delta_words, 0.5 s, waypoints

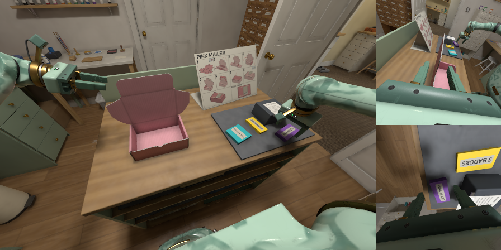R 427 399 355, 25 96 14, -50 1 86, 73. L -285 211 388, 89 34 30, 33 -3 -94, 44. Base. Head -18 47. Camera 1349, 0 73 68, 100 0 0

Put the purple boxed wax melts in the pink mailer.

R right 16 down 60 away 8 tipaway 0 L up 1 B500500499
